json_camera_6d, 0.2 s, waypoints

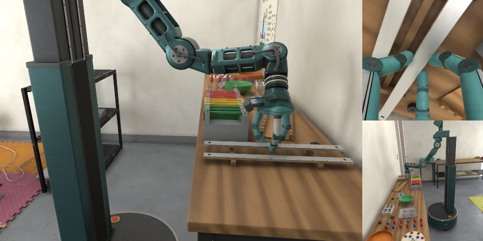R 255 64 777, 0 94 34, 11 -34 94, 24, tips 0 -24 153, 16 9 151, -16 9 151. Base. Camera 355, -1 -94 -33
{"arm": {"position": [0.255, 0.064, 0.777], "rotation": [-0.994, -0.031, 0.101, 0.105, -0.335, 0.936], "gripper": 0.024, "thumb": [0.000, -0.024, 0.153], "index": [0.016, 0.009, 0.151], "middle": [-0.016, 0.009, 0.151]}, "base": [0.000, 0.000, 0.000]}

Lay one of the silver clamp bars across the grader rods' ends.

{"arm": {"position": [0.254, 0.033, 0.772], "rotation": [-0.998, -0.019, 0.068, 0.070, -0.336, 0.939], "gripper": 0.008, "thumb": [0.000, -0.010, 0.147], "index": [0.006, 0.003, 0.146], "middle": [-0.006, 0.003, 0.145]}, "base": [0.000, 0.000, 0.000]}
